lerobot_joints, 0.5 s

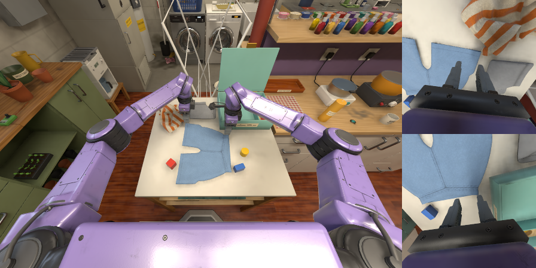R joints 76 35 101 91 41 114 -70, 536 -134 110, 0 0 -100, 100 -6 0, 38. L joints 77 13 103 57 37 113 92, 617 76 101, -1 0 -100, 100 -7 -1, 36. Torso joints 806. Base. Head 0 55. Camera 123 0 651, 57 0 -82, 0 -100 0
{"right_j1.pos": 76.1, "right_j2.pos": 35.0, "right_j3.pos": 101.2, "right_j4.pos": 90.8, "right_j5.pos": 40.8, "right_j6.pos": 114.3, "right_j7.pos": -69.7, "right_grip.pos": 40, "left_j1.pos": 77.5, "left_j2.pos": 12.6, "left_j3.pos": 103.5, "left_j4.pos": 57.1, "left_j5.pos": 36.9, "left_j6.pos": 113.2, "left_j7.pos": 91.7, "left_grip.pos": 38, "t1.pos": 805.9, "forward.pos": 0.0, "left.pos": 0.0, "turn_left.pos": 0.0, "pan.pos": -0.1, "tilt.pos": 55.0}

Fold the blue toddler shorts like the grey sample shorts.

{"right_j1.pos": 75.8, "right_j2.pos": 34.5, "right_j3.pos": 101.2, "right_j4.pos": 89.9, "right_j5.pos": 40.7, "right_j6.pos": 113.8, "right_j7.pos": -69.4, "right_grip.pos": 37, "left_j1.pos": 77.2, "left_j2.pos": 10.9, "left_j3.pos": 103.6, "left_j4.pos": 54.5, "left_j5.pos": 36.7, "left_j6.pos": 111.9, "left_j7.pos": 91.4, "left_grip.pos": 38, "t1.pos": 805.9, "forward.pos": 0.1, "left.pos": 0.0, "turn_left.pos": 0.0, "pan.pos": 0.1, "tilt.pos": 55.0}
